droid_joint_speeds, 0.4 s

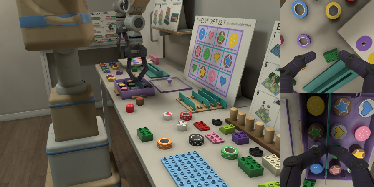R joints 92 -5 -115 100 -65 -3 14, 289 -50 56, 0 0 -100, -100 -1 0, 0, tips 0 -7 145, 0 7 146. L joints 105 52 -118 125 -72 -2 29, 308 328 121, 0 0 -100, 66 75 0, 38, tips 0 27 146, 0 -27 147. Torso joints 589. Base. Camera 34 -1100 363, 23 92 -33, 96 -26 -5

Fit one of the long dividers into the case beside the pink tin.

[-0.09, -0.02, -0.07, -0.10, 0.05, -0.06, -0.07, 1.00, 0.000, 0.000, 0.000, 0.000, 0.000, 0.000, 0.00, 0.00, 0.00, 0.00, 0.00, 0.00, 0.00, 0.70, 0.000, 0.000, 0.000, 0.000, 0.000, 0.000, 0.000, 0.000, 0.000, 0.000]
